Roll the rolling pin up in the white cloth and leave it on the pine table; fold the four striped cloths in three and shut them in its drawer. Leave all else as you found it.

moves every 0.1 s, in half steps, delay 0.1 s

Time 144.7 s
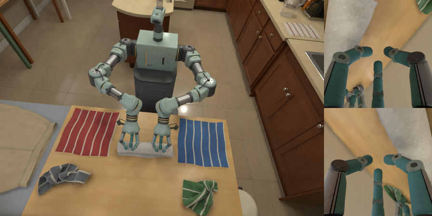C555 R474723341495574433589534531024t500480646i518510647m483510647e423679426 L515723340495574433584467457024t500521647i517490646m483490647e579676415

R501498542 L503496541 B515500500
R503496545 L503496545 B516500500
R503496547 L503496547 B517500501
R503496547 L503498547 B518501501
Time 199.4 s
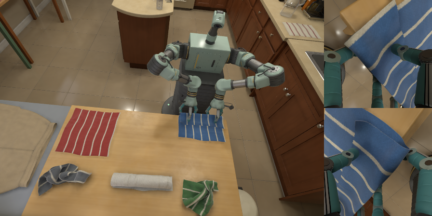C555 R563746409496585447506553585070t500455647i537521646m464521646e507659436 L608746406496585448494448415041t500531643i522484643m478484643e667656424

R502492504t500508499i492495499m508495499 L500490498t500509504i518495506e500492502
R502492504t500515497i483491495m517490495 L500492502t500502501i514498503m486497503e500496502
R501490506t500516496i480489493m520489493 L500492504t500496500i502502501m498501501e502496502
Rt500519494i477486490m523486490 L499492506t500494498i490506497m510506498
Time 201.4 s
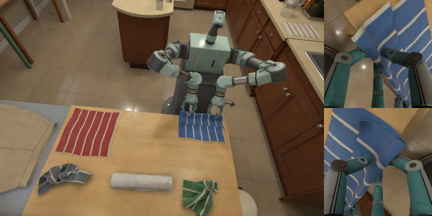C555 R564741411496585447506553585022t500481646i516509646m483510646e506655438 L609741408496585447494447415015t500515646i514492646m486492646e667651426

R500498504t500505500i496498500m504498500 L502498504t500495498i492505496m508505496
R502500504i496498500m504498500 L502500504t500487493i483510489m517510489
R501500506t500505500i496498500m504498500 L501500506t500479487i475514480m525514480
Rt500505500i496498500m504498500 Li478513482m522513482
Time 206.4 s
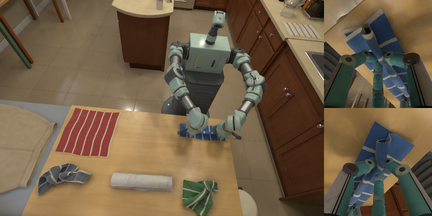C555 R562738378502596527507473596000t500492648i504505648m494506648e531670426 L607738376502596527493527404000t500510644i504495642m493496642e646669418

hold
R499498506
hold
Rt500528481i470481472m529481473 Lt500482489i481513484m521512483
Rt500515489i483488484m517488484 Lt500492495i491507493m511506492
Rt500494497i505501496m495500496 Lt500507501i509497502m494496501
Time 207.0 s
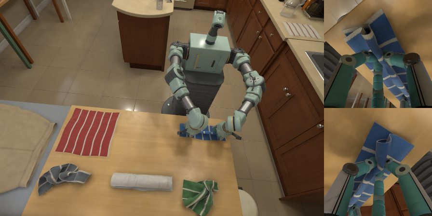C555 R562738378502596528507472596000t500491648i504505648m494506648e532670426 L607738376502596528493528404000t500510644i504495642m493496642e646669418

Rt500483498i518509499m483507499 Lt500516503i519491505m484490504
Rt500481500i521510501m481509501 L502498504t500518503i521490505m481489505
Lt500512502i514493503m486492503
Rt500495500i508504501m493504501 Lt500504500i506497501m494497501
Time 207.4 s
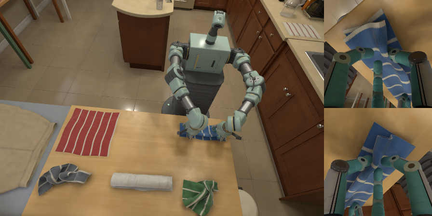C555 R562738378502596528507472596025t500478646i516510646m483510646e532670426 L607738376502596528493528404027t500523646i518489646m482490645e646669418

Ri501501500m498501500 Li501499500m499499500
Rt500501500 Lt500499500
hold
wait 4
R500498504492500501500 L502498504492500499500
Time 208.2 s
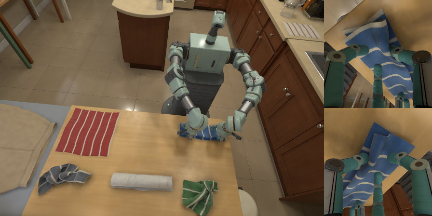C555 R562738378502596528507472596039t500473647i524514646m476514646e532670426 L607738376502596528493528404038t500527646i523486646m476486646e646669418

R500498504486500502500 L502498502486500500500
R498498502473500503500 L502500500474500501500
R500500500466500502500 L500500500466500502500
R500500496459500503500 L500500496459500503500
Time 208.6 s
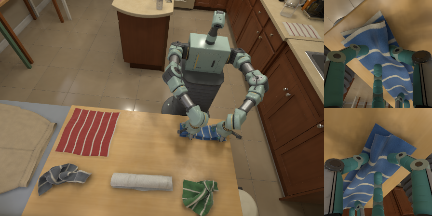C555 R562739378501598520508480598039t500473647i523514646m476514646e528668427 L607739375502598520493520402038t500527646i523486646m476486646e649667418

R501498494457500503500 L499498494457500505500
R501498490457500503500 L499498492457500505500e543474511
R501498488458500501500 L497496490459500505500
R500498484460500501500 L498498484459500503500
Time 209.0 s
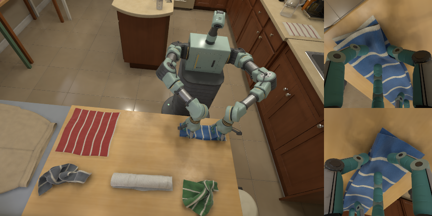C555 R562739375499600495508505600039t500473647i523514646m476514646e517663431 L607739373500600495493495400038t500527646i523486646m476486646e659661421

R498496478460500501500 L498496478459500503500
R499496474459500503500 L497496473459500503500
R497494472459500503500t500496500i504502500m496502500 L497494473461500504500t500505500i504498500m496498500
R498494478461500504500t500487500i511506500m489506500e489490507 L498494478461500504500t500513500i511494500m489494500
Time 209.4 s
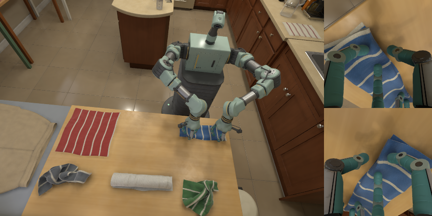C555 R561739370497596473507527596040t500472647i524514646m476514646e513661433 L607739368498596473493473404040t500528646i524486646m476486646e663658422

R500490486464500502500t500485500i513507500m487507500 L500490486463502504500t500515500i513493500m487493500
R500480496470498503500 L498480496468502502500
R502466502474498501500 L498466502473502503500
R502456504476500501500 L500456504477500504500
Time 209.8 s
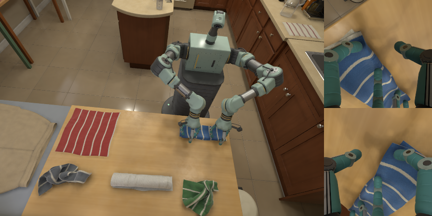C555 R561736368497590456506544590068t500458647i536521647m464521646e511658435 L606736366497590456493456410068t500542647i536479647m464479646e665655424

R501454506480500502500t500496500i504502500m497502500 L501454506480500502500t500504500i504498500m496498500
R501462510484500502500t500488500i511506500m490506500 L503462510484500502500t500512500i510494500m490494500
R500472518490500501500t500487500i511507500m489507500 L502474516t500513500i511493500m489493500
R501482530i509505500 L503482527
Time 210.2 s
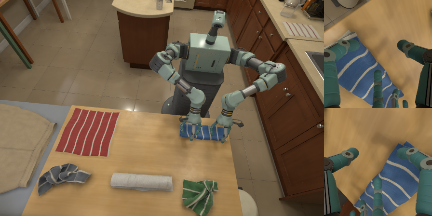C555 R561731368496586448506552585082t500450647i542524647m458524647e510655436 L606731366496585448494448415082t500550647i542476647m458476647e667652425

R503488543 L502488534498500500500
R505492547 L502492538i502499500m498499500
R505494543 L502494534
R503496530 L503496525
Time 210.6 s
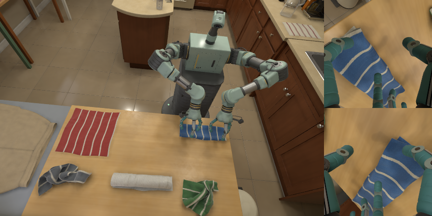C555 R562729375496585447506553585096t500444647i548528647m452528646e507652439 L607729372496585447494447416095t500556647i548472647m452472647e669649427

L502496514
hold
R500498502
hold
hold
